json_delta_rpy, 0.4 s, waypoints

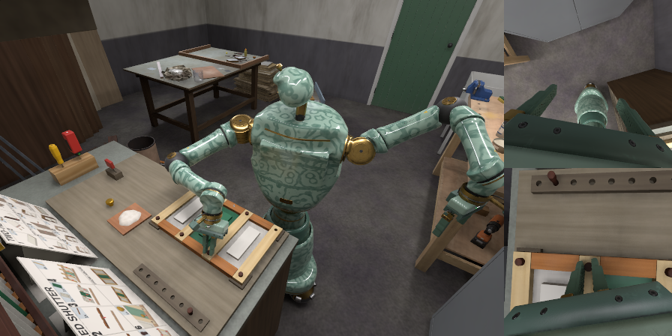R 533 -191 62, 37 1 -93, 1 -100 -1, 14. L 282 538 218, 0 0 -100, 70 -71 1, 110. Base. Camera 978 119 827, -75 -26 -61, -34 94 1

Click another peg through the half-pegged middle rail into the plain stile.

{"right": {"position": {"x": 0.3, "y": -0.9, "z": -12.5}, "rotation": {"roll": -0.1, "pitch": 0.4, "yaw": 0.0}, "grip": 0.05}, "left": {"position": {"x": 1.1, "y": -0.3, "z": -0.1}, "rotation": {"roll": 0.0, "pitch": 0.1, "yaw": 0.0}}}
